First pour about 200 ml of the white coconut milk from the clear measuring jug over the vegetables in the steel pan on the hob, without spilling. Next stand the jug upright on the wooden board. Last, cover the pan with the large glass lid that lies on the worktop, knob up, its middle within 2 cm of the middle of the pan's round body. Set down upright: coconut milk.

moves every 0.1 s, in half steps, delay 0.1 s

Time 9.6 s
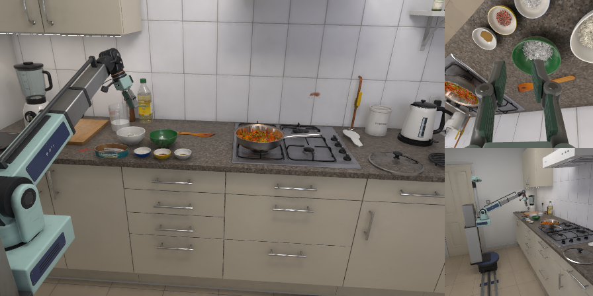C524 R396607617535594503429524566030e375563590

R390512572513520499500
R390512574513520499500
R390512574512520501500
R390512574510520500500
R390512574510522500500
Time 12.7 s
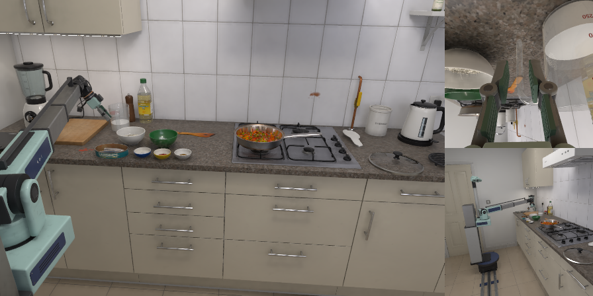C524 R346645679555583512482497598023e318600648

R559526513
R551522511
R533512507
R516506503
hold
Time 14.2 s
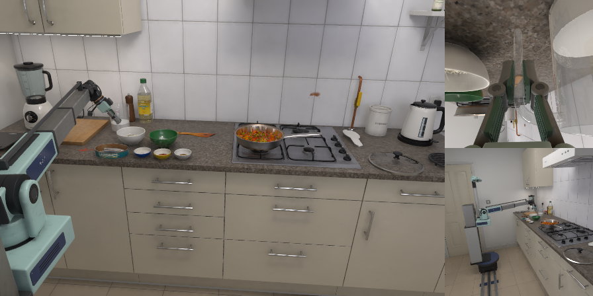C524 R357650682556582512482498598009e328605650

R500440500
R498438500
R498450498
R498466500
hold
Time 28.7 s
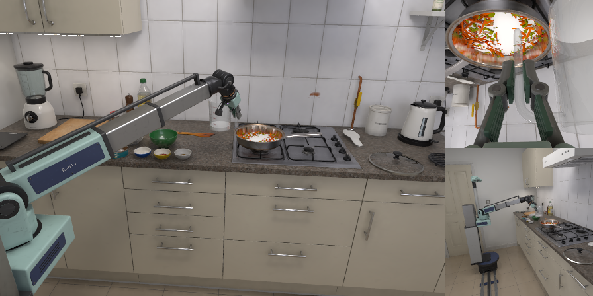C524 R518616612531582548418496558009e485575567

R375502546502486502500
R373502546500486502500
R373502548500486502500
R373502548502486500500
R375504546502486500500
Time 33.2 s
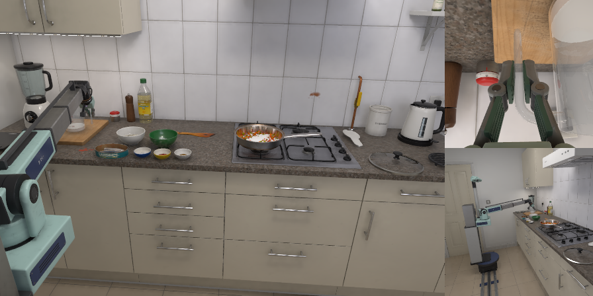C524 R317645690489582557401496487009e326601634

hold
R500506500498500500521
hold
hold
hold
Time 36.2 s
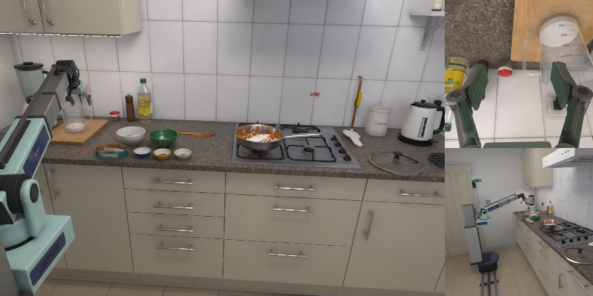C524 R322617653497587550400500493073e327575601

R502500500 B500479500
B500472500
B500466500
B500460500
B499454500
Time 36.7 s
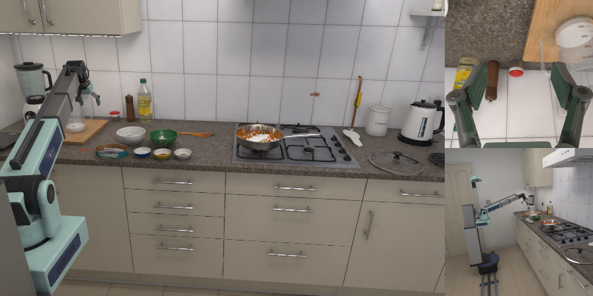C524 R336617652497587550400500493073e339575600

B499448500
B500443500
B500438500
B500435500
B500432500
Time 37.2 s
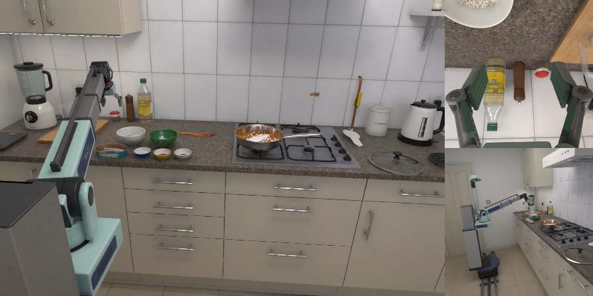C524 R365617650497587550400500493073e367575598

B500430500
B500427500
B500426500
B500426500
B500427500
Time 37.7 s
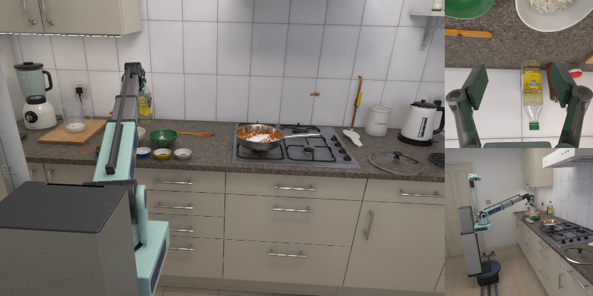C524 R404617648497587550400500493073e405575596

B500427500
B500429500
B499431500
B499434500
B500438500
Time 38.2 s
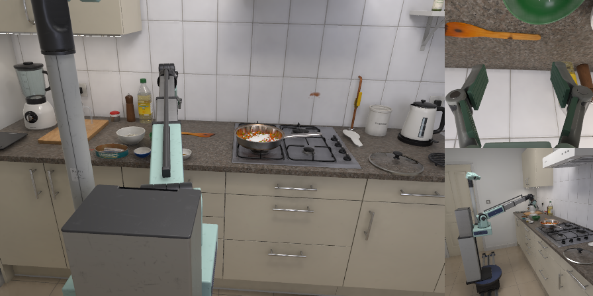C524 R442617645497587550400500493073e443575593

B500442500
B500447500
B500452500
B500458500
B500465500
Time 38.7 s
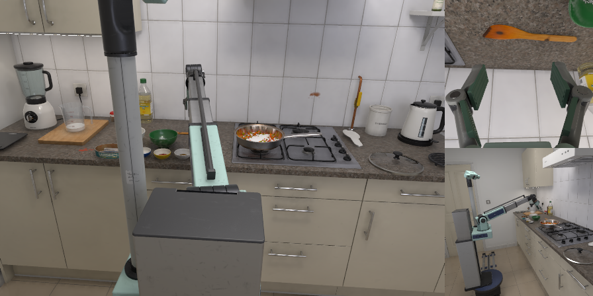C524 R470617644497587550400500493073e474575591

B500471500
B500478500
B500485500
B500492500
hold
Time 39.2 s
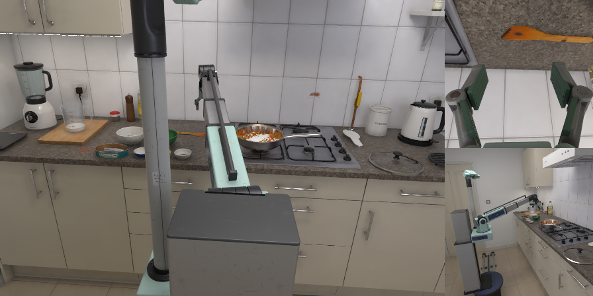C524 R483617643497587550400500493073e488575591

hold
hold
R522500495500504500500
R546500487500506500500
R580502479500512500500
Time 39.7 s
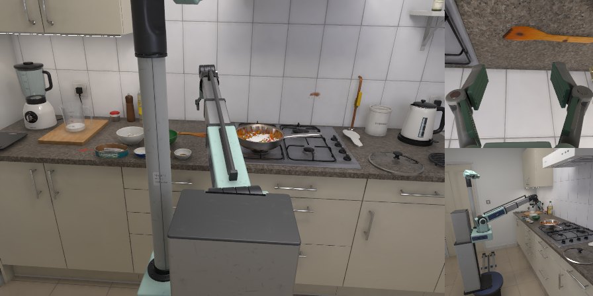C524 R484617642497587550400500494073e489575590

R604502474498514502500
R621504469498518502500
R630502467498520502500
R632504465498520500500
R632504465498520500500
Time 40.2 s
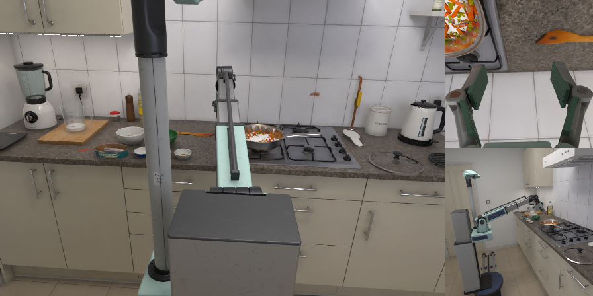C524 R508618636502587549400499506073e506575585

R634504466498520500500
R634502466500520500500
R634502466500520500500
R632502465498520500500
R632504465498520500500
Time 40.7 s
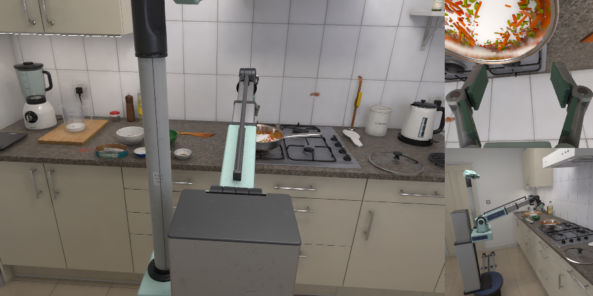C524 R537618628509587548402499520073e527576578

R634502466498520500500
R634502466498520500500
R634502466498520500500
R632504465498520500500
R635504464498520500500
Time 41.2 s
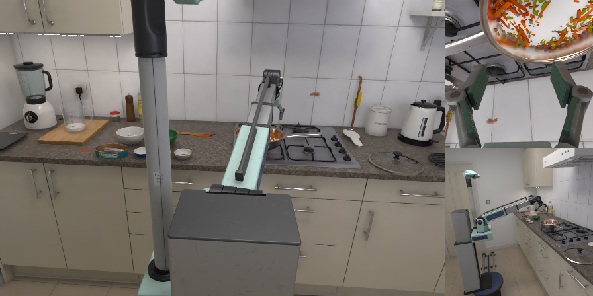C524 R566619620515588545406499534073e549576572

R635504464498520500500
R634502466498520500500
R632502465498520500500
R632502465498520500500
R635504464498520500500
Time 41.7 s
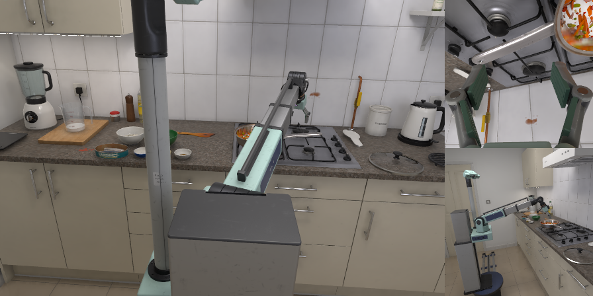C524 R595619612521589541412499548073e571576567

R634504466498520500500
R634504466498520500500
R632502465500520500500
R632502465500520500500
R634502466498520500500
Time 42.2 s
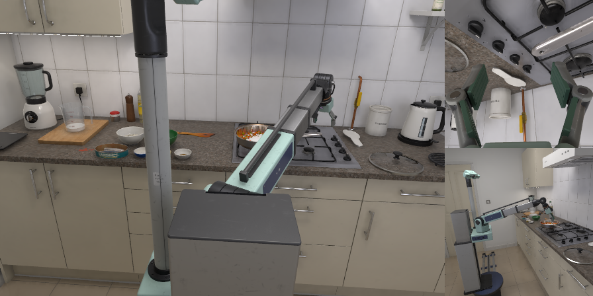C524 R624620604526589537420499560073e594576564

R634506466498520500500
R634510466498518500500
R632518467498516500500
R632526469498514500500
R629536473498514500500
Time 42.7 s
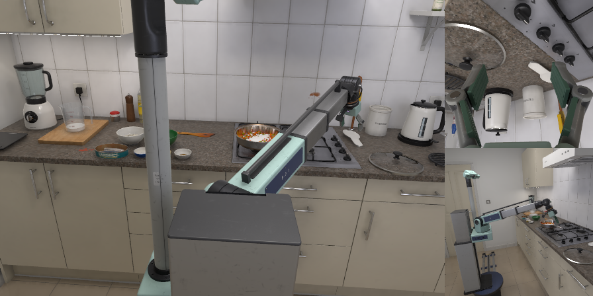C524 R653622597531590532429500570073e618577560

R627544472500512500500
R624552476
R620562477500506500500
R614566482
R604568484
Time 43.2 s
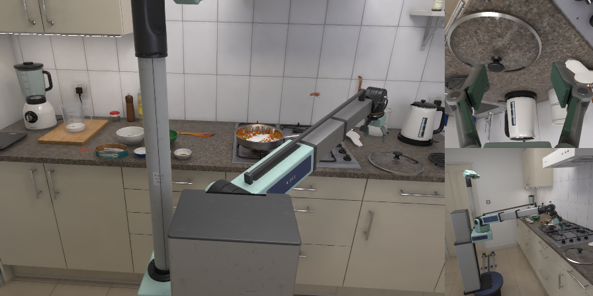C524 R680633591532590529434499575073e642585557

R587560486
R566548490
R540528494
hold
hold
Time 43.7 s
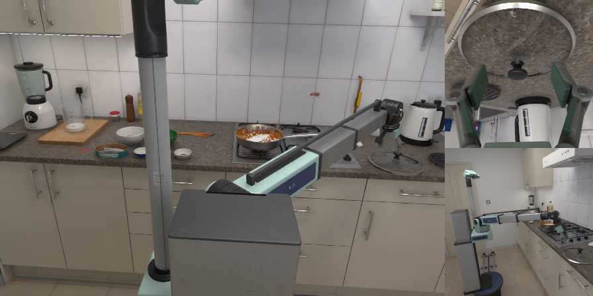C524 R696644588533590529434500575073e658596555

hold
R512506511501500496500
R527512524503500495500
R548522541506500493500
R564530553508500492500
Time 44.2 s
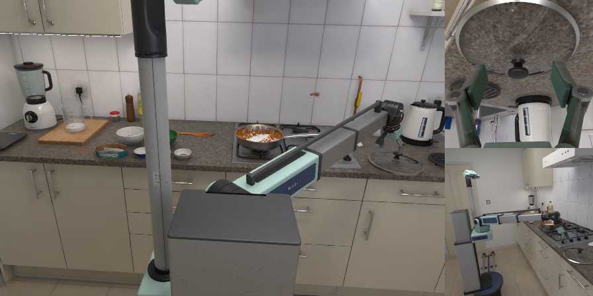C524 R699645591535589530434500575073e660597557

R571534559510500490500
R569538558510500490500
R557540547508500492500
R543540536
R529540525503500497500
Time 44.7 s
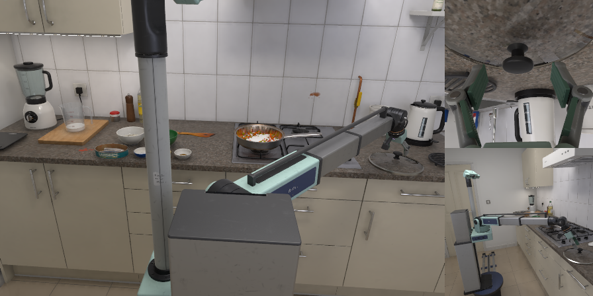C524 R713653602540585535434500575073e670606565

R521538517
R512528511
hold
hold
R500500500500500500460
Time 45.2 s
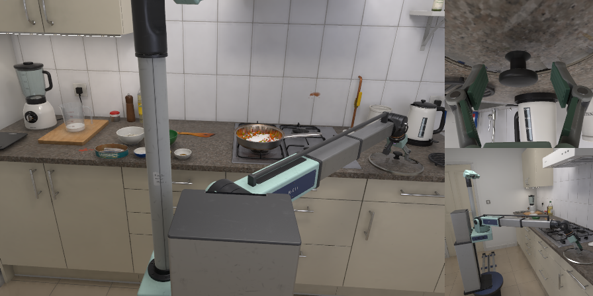C524 R716659605541584536434500575073e674612568

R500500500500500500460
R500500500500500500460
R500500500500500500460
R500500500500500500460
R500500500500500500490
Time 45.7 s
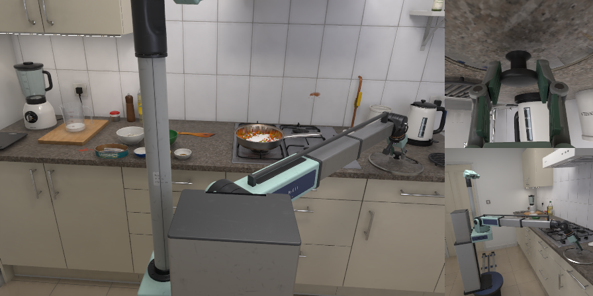C524 R716659605541584536434500575040e674612568

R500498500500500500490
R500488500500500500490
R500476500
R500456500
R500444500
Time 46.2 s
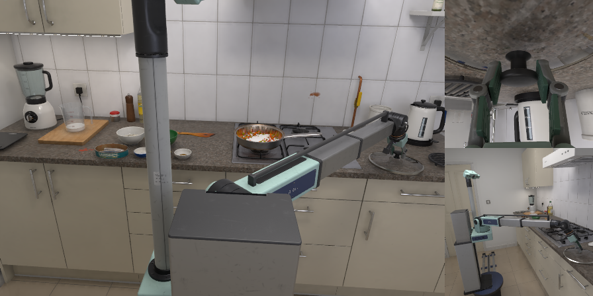C524 R716657605541584536434500575040e674611568

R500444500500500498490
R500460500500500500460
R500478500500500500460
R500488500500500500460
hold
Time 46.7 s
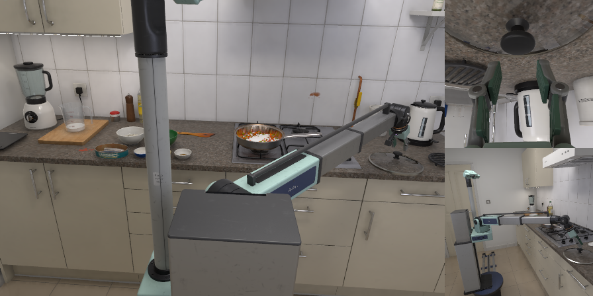C524 R716648605541584536434500575041e674603568

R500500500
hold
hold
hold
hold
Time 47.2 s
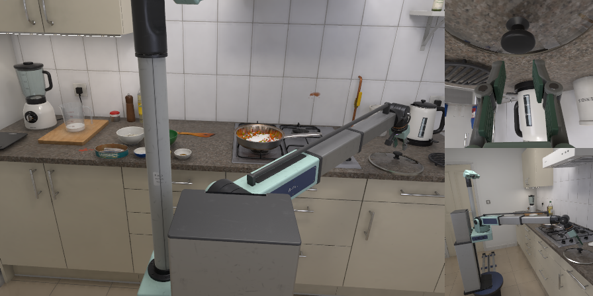C524 R716648605541584536434500575021e674602568

hold
R500500500500500500540
R500500500500500500540
R500500500500500500540
R500500500500500500540
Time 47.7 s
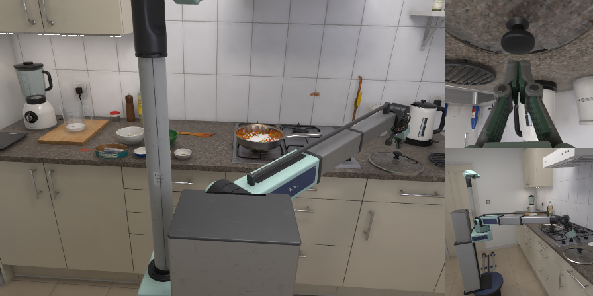C524 R716648605541584536434500575007e674602568

R500500500500500500540
R500500500500500500533
hold
hold
R500506500
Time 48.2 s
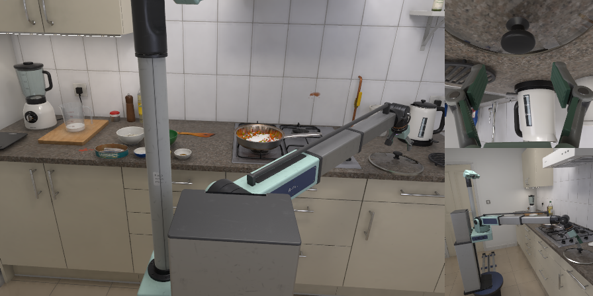C524 R716648605541584536434500575074e674602568

R500518500
R500532500
R500542500
R498546500
R498546500
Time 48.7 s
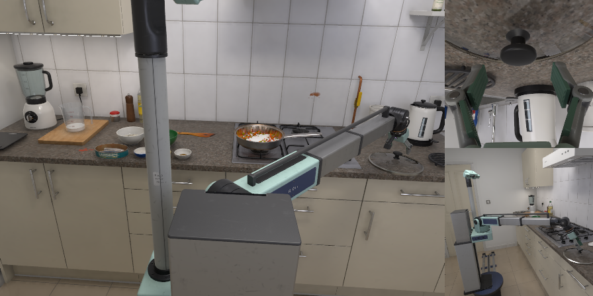C524 R716653605541584536434500575074e674606568

R498536500
R500520500
hold
hold
R500500500500500500460
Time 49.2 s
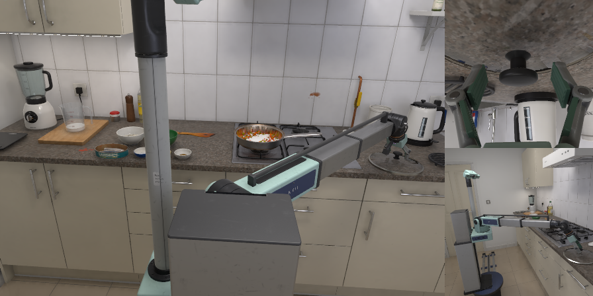C524 R716659605541584536434500575074e674612568

R500500500500500500460
R500500500500500500460
hold
R500500500500500500460
R498500500500500500460
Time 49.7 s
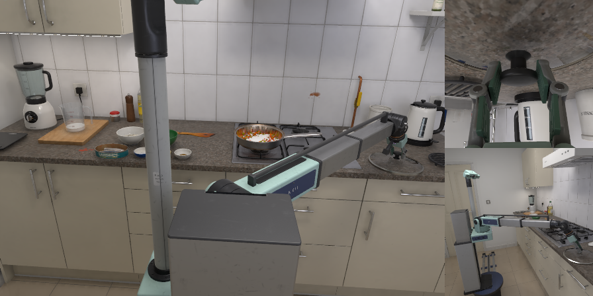C524 R716659605542584536434500575040e674612568

hold
hold
R500496500
R500484500
R500468500
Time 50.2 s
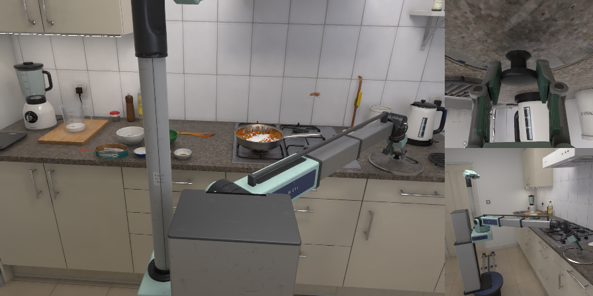C524 R716659605541584536434500575040e674612568

R500450500
R500444500
R498446500
R498460500
hold
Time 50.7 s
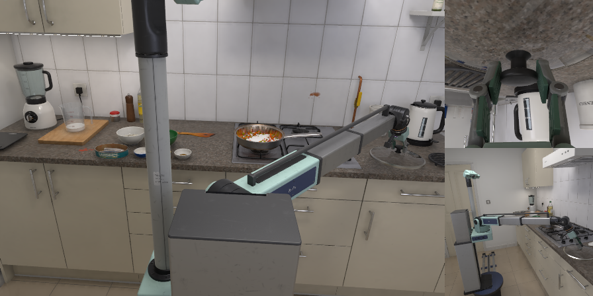C524 R716650605541584536434500575040e674605568

R500488500
hold
hold
R498496498
hold
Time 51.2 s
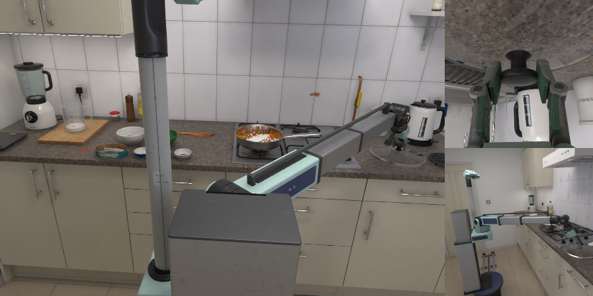C524 R716648605541584536434500575040e674602568

hold
hold
R498496498
hold
hold
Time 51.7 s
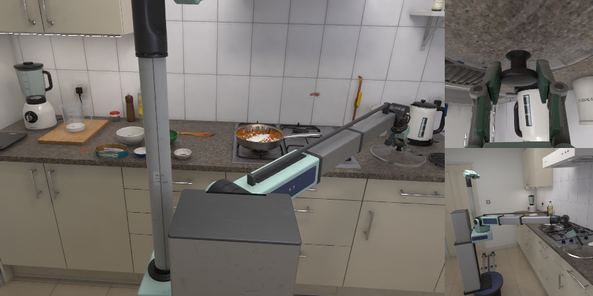C524 R716648605541584536434500575040e674602568

R490478500500498500500
R477456501500496500500
R459424501500492500500
R444406502500488500500
R432392503500486500500
